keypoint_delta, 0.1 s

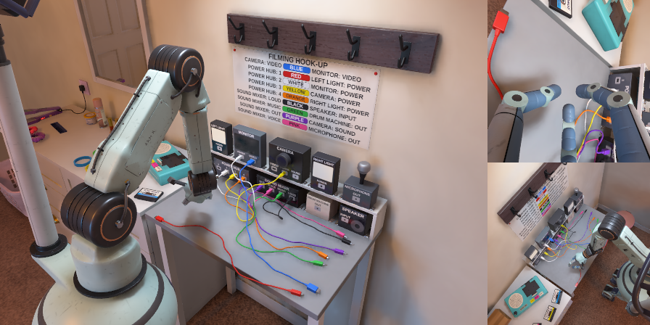R -202 767 1085, -23 69 69, 70 -37 61, 24, tips 0 -20 146, 17 10 146, -17 10 147. Base. Camera 863, -2 51 86, 100 4 0

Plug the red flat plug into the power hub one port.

R489511493475503479471501495t500501500i500500500m500500500 B500500500
